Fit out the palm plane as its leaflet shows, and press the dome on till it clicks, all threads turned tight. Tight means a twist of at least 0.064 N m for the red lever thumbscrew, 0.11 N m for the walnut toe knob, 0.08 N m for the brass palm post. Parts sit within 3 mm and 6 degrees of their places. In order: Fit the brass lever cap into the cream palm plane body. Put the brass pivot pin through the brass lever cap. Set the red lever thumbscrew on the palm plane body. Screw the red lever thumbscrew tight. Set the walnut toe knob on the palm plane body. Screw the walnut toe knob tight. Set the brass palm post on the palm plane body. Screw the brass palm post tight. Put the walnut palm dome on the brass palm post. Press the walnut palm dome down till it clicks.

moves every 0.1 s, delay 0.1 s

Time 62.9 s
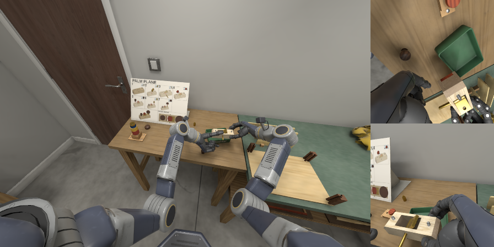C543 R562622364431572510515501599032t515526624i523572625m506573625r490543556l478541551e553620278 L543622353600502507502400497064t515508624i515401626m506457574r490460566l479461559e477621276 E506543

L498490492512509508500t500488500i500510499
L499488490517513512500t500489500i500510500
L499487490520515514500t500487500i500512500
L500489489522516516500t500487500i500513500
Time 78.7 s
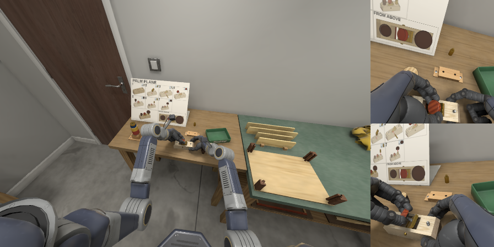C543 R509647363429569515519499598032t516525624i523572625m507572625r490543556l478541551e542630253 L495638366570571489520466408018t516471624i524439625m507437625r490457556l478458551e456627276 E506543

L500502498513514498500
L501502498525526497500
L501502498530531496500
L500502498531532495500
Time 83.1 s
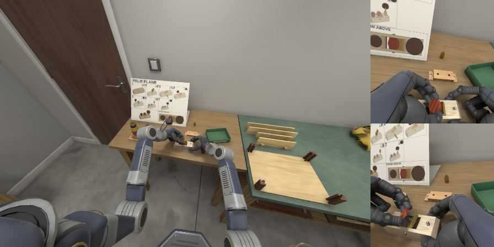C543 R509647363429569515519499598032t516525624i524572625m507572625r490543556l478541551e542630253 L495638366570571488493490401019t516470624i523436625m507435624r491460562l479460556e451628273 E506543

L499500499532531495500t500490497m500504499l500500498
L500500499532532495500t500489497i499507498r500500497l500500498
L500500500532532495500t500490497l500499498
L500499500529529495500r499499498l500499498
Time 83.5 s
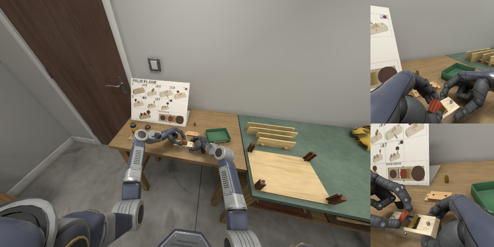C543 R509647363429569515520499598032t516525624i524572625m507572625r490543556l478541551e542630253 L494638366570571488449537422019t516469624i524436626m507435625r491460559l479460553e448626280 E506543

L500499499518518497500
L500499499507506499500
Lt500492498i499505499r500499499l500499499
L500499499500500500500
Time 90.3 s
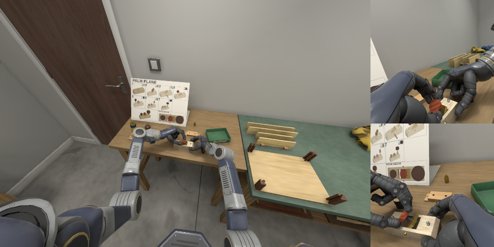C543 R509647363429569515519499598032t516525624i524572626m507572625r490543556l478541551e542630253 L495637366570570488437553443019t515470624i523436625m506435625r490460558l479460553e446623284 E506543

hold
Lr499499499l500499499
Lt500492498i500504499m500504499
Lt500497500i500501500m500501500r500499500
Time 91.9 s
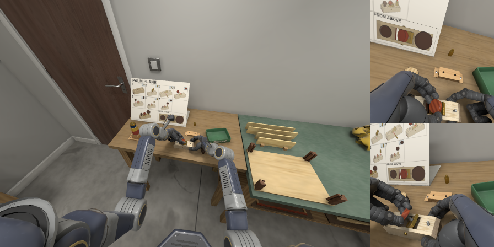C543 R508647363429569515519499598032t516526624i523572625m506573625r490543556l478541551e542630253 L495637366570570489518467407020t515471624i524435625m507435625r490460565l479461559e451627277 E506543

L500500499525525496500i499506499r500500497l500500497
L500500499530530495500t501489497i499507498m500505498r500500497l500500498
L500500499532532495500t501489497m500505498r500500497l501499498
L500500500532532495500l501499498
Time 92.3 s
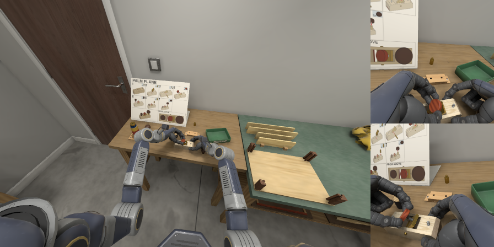C543 R509647363429569515519499598032t516526624i523572625m506573625r490543556l478541551e542630253 L495638366570570488469515406018t515469624i523436625m506436625r490460560l479460555e448628274 E506543

L500500500532531495500t500489497r500499497l500499498
L500500499532531495500e498490524
Rt502532488i499482495 L500499499530529495500t500491498i500505499m500504499l500500499
L501499499519518497500t500497500i500502500m500501500r500501500l501500500
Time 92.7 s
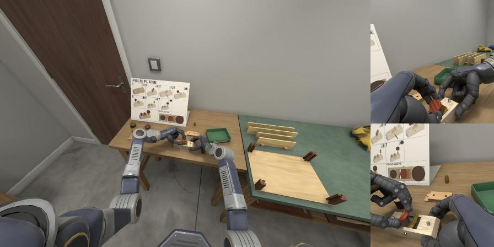C543 R509647363429569515519499598032t516526624i523572625m506573625r490543556l478541551e542630253 L495638366570570488439551439018t515470624i524436625m506436625r490459558l478459553e446624283 E506543

L500499499504504500500t500501500i500499500m500499500r500501501l501500501
L500499499487488503500t500502500i499498500m500498500
L501500499475475504500
L501500498470469505500i500499500
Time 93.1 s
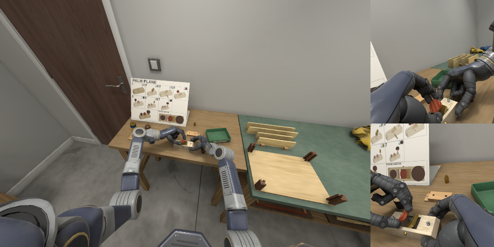C543 R509647363429569515519499598032t516526624i524572625m506573625r490543556l478541551e542630253 L495638366570570488447539424023t515472624i523434625m506434625r490460559l479459554e447626279 E506543

L500499499469468505500
L501499500469468505500
L501499499469468505500
L500499499469468504500
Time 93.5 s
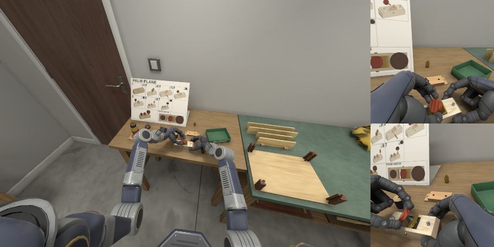C543 R509647363429569515519499598032t516526624i524572625m506573625r490543556l478541551e542630253 L495638366570571488490493401023t515472624i524433625m506434625r490460559l479459554e449628273 E506543

L500499500471470504500t500498500i500503500m500503500r500500507l500502506
L500499500482481503500t500496499m500501499l500502505
L500499500496496501500t501491498i499505499m500503499r500499503l500501502
L500500499512513498500t502487496i499505498m500504498r500500497l501500497
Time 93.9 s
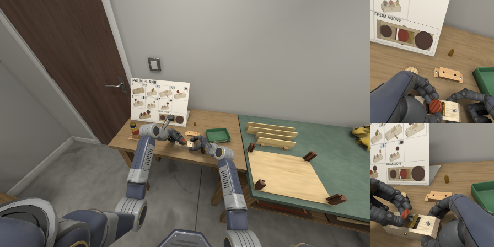C543 R508647363429569515519499598032t516526624i524572625m506573625r490543556l478541551e542630253 L494637366570570489518467407021t515471624i524435626m506435624r490460565l479461559e451627277 E506543

L500500499525526496500t502488497m500505499r500500497
L500500499531531495500t501488497i499506498r500500497
L500499499532531495500i499507498r500500497l500500498
L500500499532531495500l500500498
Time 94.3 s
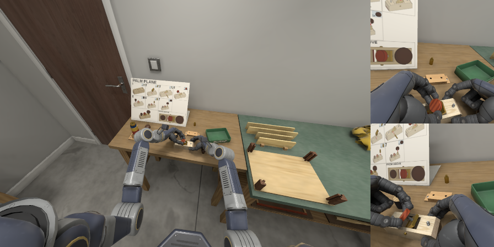C543 R509647363429569515519499598032t516526624i524572625m506573625r490543556l478541551e542630253 L495638366570570488475509404019t515469624i523435625m506436625r491460561l479461555e448628273 E506543

L500500500532531495500r499500497l500499498
L500499500532532495500
L500499499530530496500t500492498i500505499m500503499l500500499
L500499499518518497500t500497500i500502500m500501500r501500500l500501500
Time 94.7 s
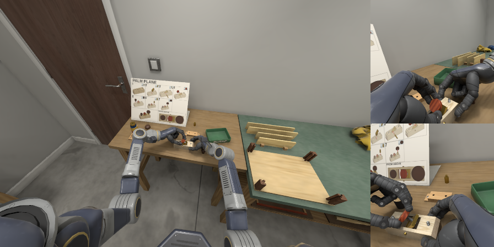C543 R509647363429569515519499598032t516525624i524572625m506573625r490543556l478541551e542630253 L495638366570571488439551439019t515469624i524435625m506436625r490460558l479460553e446624283 E506543

L500499499504503499500t500501500i500499500m500499500r501500501l500501501
L500499499488487502500t500502500i499498500m500498500
L501499499475475504500
L501499498469469505500i500499500
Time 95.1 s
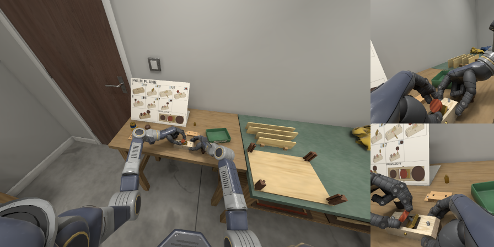C543 R509647363429569515519499598032t516526624i524572625m506573625r490543556l478541551e542630253 L494638366570570488448539424023t515472624i523433625m506434625r491460559l479461554e446626278 E506543

L501499498469468505500i500501500
L501499499469468505500t500501500i500501500r500500501l501500501
L501499500469468505500
L500500500469468505500
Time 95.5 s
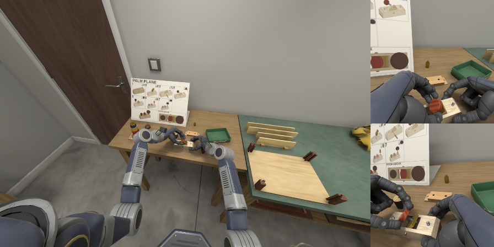C543 R509647363429569515519499598032t516525624i524572625m506573625r490543556l478541551e542630253 L495638366570571489491493401024t515472624i523433625m506434625r491460560l479461555e448628273 E506543

L500499499471470504500t500497500i501503500m500503500r499500506l500500505
L500499500482482502500i500502500m500501500
L500500500496496501500t501491498i500504499m500503499r499499502l500499502
L501500499512513499500t501488497i499506498m500505498r500500497l500500497
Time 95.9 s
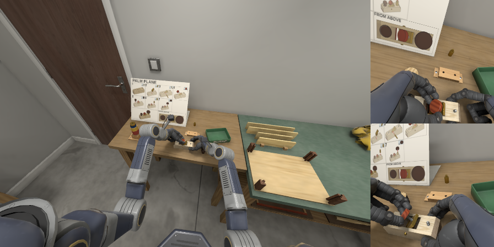C543 R508647363429569515519499598032t516525624i524572625m506573625r490543556l478541551e542630253 L494638366570570489518468407020t515471624i524435625m506435625r490460565l479461559e450627277 E506543

L501500499525526496500r500500497l501500497
L499500499530531495500t501489497r500500497l501500497
L499500499532531495500i499506499r500500497l501499498
L500500500532531495500m500505499l500500498
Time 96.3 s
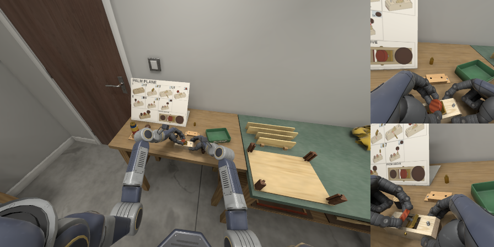C543 R509647363429569515519499598032t516525624i524572625m506573625r490543556l478541551e542630253 L495638366570571488475509404018t515469624i524436625m506436624r490460561l479461555e447628273 E506543

L500500500532532495500r500499497l500500498
L500500499532532495500
L500499499529529495500
L500499500518518497500t500491497i499505498m500504498r500499498l500499498
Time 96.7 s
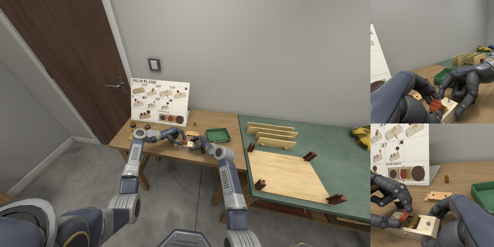C543 R509647363429569515519499598032t516525624i524572625m506573625r490543556l478541551e542630253 L495638366570570488439550439018t516469624i524436626m506436625r490459558l479461553e445624283 E506543

L500499499507506499500t499492498m500503499
hold
Lt500490498r499499499l500499499
Lt500492498i500504499
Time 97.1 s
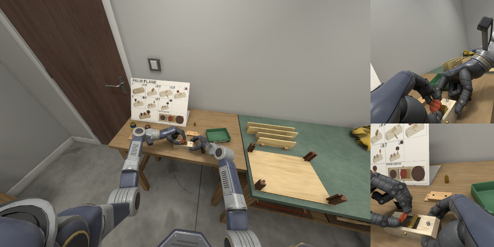C543 R509647363429569515519499598032t516525624i524572625m506573625r490543556l478541551e542630253 L494638366570570489436555445019t515470624i523436625m506436625r490458557l478460551e445624284 E506543

Lt500497500i500501500m500501500r500499500
L501499499498498500500t500501500i500499500m500499500r501501501l500501501
L501500499486487502500t500502500i500498500m500498500
L501500499474475504500
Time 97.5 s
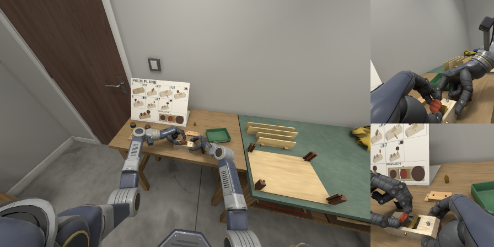C543 R509647363429569515519499598032t516525624i524572625m506573625r490543556l478541551e542630253 L495638366570570488441548435022t515471624i524434625m506435625r491459557l478460552e445625281 E506543

L501499499470469505500
L500499499469468505500
L500499499469468505500t500501500m500499500
L501499500469468505500r500500501l501500501
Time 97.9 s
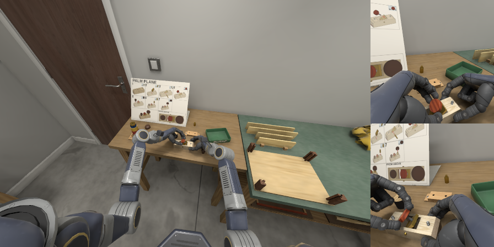C543 R509647363429569515519499598032t516525624i524572625m506573625r490543556l478541551e542630253 L495638366570570488479505402023t515472624i524433625m506434625r491459557l478460552e447629273 E506543

L501499500469468505500
L500499500471470504500t500497500i500503500m500503500r499501509l501501508
L500499499482482503500i500501500m500502500r499501508l500501507
L501500499496496501500i500502500m500503500
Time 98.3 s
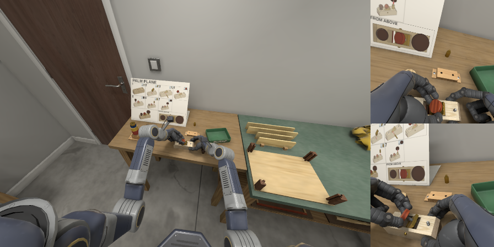C543 R509647363429569515519499598032t516525624i524572625m506573625r490543556l478541551e542630253 L495637366570570489519467407022t514472624i524435625m506435625r490460564l479461558e450627277 E506543

L501500499512513498500t501497499m500501499
L500500499525526496500t502492498i499504499m500503498r500499498l500499498
L499500499531531495500t501488496i499506498m500505498r500500497l501500497
L500499499532531495500t500489497r500500497l501499497
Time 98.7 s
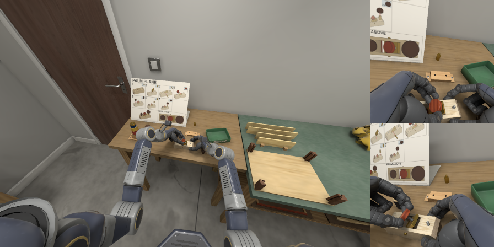C543 R509647363429569515519499598032t516526624i524572625m506573625r490543556l478541551e542630253 L495638366570570488486497401019t516469624i524435625m506436624r490460564l478461558e447628273 E506543

L500499500532531495500i499506498r500500497l501499498
L500499500532532495500r500500497l501499498
L500499500532532495500l500500498
L500499499530529495500t500492498i499504499m500504499r500500498
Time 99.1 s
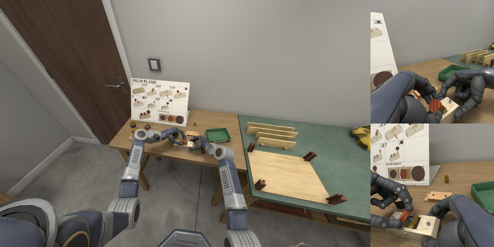C543 R509647363429569515519499598032t516525624i524572625m506573625r490543556l478541551e542630253 L495638366570571488445542428018t515469624i524436625m506436625r490460561l479460555e445626280 E506543

L500499499518518497500t500497500i500501500m500501500r500500501l500500501
L500499499504504499500t500501500i500499500m500499500
L500499499488487502500t500501500i500498500m500498500
L500499499475474504500
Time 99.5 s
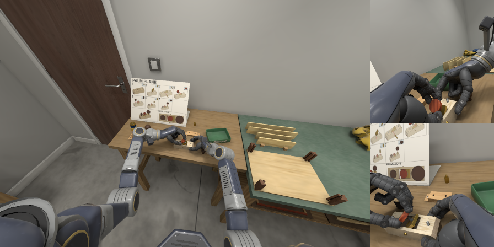C543 R509647363429569515519499598032t516525624i524572625m506573625r490543556l478541551e542630253 L495638366570570488441548436022t515471624i524434625m506435625r490460562l479460556e444625281 E506543

L501499498469469505500
L501499499469468505500
L501499499469468505500i500501500e509504490
L501499499469468504500
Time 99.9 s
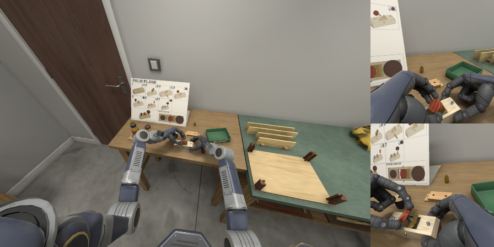C543 R509647363429569515519499598032t516525624i524572625m506573625r490543556l478541551e542630253 L495638366570570489485499401023t515471624i523434625m506434625r490460562l479460556e447629273 E506543

L501500499469468504500
L500499500471470505500t500498500i500503500r500500504l500501504
L500499500482482503500t500497500i500501500m500502500
L500499500496496501500t501492498i500503499m500504499r500500501l500500501
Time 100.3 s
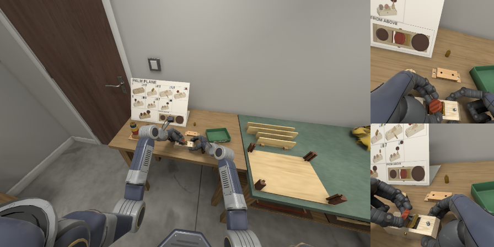C543 R508647363429569515519499598032t516525624i524572625m506573625r490543556l478541551e542630253 L495637366570570490519467407022t515471624i524435625m506434625r490460565l479461559e450627277 E506543

L500500499512513498500t501489497i499503499m500505498r500500497l501500497
L500500499525526496500t501490497l501500497
L500500499530531495500t500490497i499505499m500505498r500500497l501499498
L500500499531531495500t500489497i499506498m500506498r500500497l500500498
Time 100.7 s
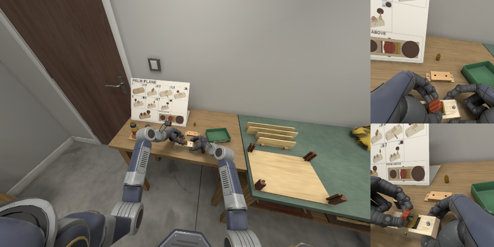C543 R509647363429569515519499598032t516525624i524572625m506573625r490543556l478541551e542630253 L495637366570570488486496401019t516469624i523435625m506435625r490460562l479460556e448628273 E506543

L500500499532531495500l500500498
L500500500532532495500r500500497l500500498
L500499500532532495500i500505499r500499497l500499498
L500499499530529495500t500491498i500504499m500504499r500500498
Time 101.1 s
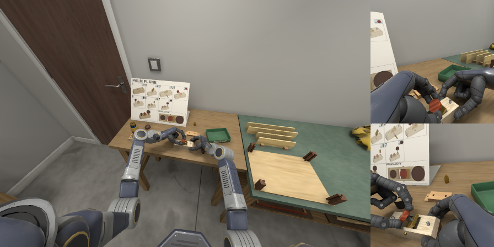C543 R509647363429569515519499598032t516525624i524572625m506573625r490543556l478541551e542630253 L495638366570570488445542428019t516469624i523435625m506435625r490460558l479460553e445626280 E506543

L500499499519518497500t500497500i500501500m500501500r500500501l500500501
L500499499505504500500t500501500i499499500m500499500
L501499499488487502500t500501500i499498500m500499500
L501500499474474504500
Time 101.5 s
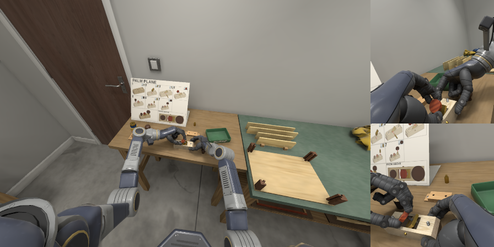C543 R509647363429569515519499598032t516525624i524572625m506573625r490543556l478541551e542630253 L495638366570570488441548436022t515471624i523434625m506434625r490460559l478460554e445625281 E506543

L501499498469469505500
L501499499469468505500
L500499499469468505500
L500499499469468504500i500502500
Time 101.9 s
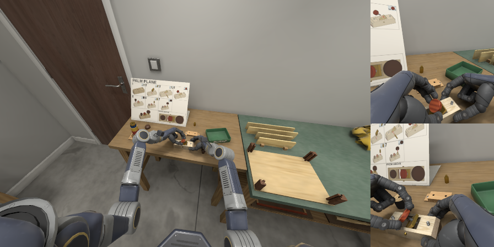C543 R509647363429569515519499598032t516525624i524572625m506573625r490543556l478541551e542630253 L495638366570571488479505402023t515471624i523433625m506434625r490460560l478460554e447629273 E506543

L501499500469468504500
L501499500471470505500t500498500i501498500m500503500r500500507l501501505
L500499500482482503500t500495499i501500500m500502499r500500506
L500499500496496501500t500491498i500502500m500504499r500499502l500500502
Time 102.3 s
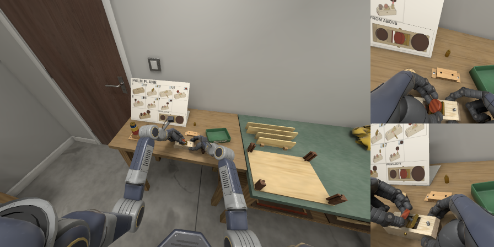C543 R508647363429569515519499598032t516525624i524572625m506573625r490543556l478541551e542630253 L495637366570570489519467407022t515471624i524433625m506435625r490460565l479461558e449627277 E506543

L500500499512513498500t501490497i499504499m500504498r500500497l500500497
L500500499525526496500l501500497
L499500499531531495500t501490497i500504499m500506498r500500497l501499498
L499499500532531495500t500489497i500505499r500500497l501499498
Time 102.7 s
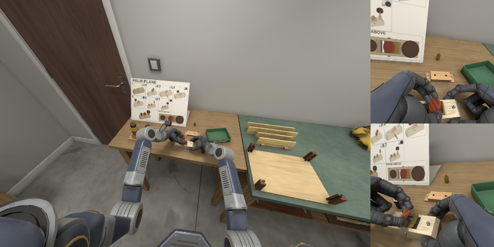C543 R509647363429569515520499598032t516525624i524572625m506573625r490543556l478541551e542630253 L495638366570570488486497401019t516468624i523434625m506435625r491460561l479460556e447628273 E506543

L500499500532531495500l500500498
L500499499532531495500r499500497l500500498
L500499499532532495500l500500498
L500499499530530495500
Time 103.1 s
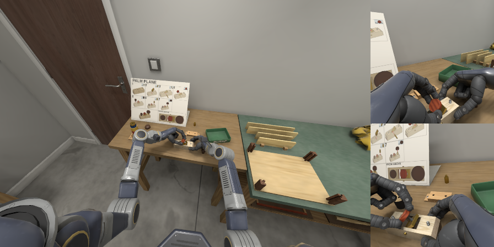C543 R509647363429569515520499598032t516525624i524572625m506573625r490543556l478541551e542630253 L495638366570570488445542428018t516468624i524435625m506435625r490460558l479460553e444626279 E506543

L500498500519518497500t499490497r500499498l500499498
hold
Lt499491498i499503500m500505499
L500499498500500500500t499493499i500502500m500504499r500498499l500499499
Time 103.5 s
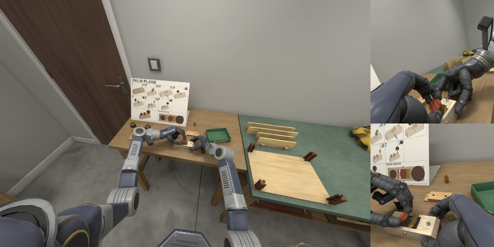C543 R509647363429569515520499598032t516525624i524572625m506573625r490543556l478541551e542630253 L495638366570570489436554445018t516469624i524435625m506435625r490459556l478459551e444623284 E506543

Lt499495499m500503499r500499500
Lt500498499i500501499m500501499
L501499499498498500500t500500499i500499499m500499499r500501501l500501501
L501500499486486502500t500501500i500498500m500498500r500501500
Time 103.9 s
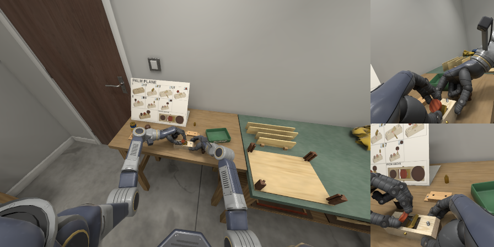C543 R509647363429569515519499598032t516525624i524572625m506573625r490543556l478541551e542630253 L495638366570570488438552441021t515470624i524434625m506434625r490459557l478459551e444624284 E506543

L500500499474474504500
Rt501532488i498482495m500486496 L500499498470470505500
L501499499469469505500
L501499500469468505500i500502500
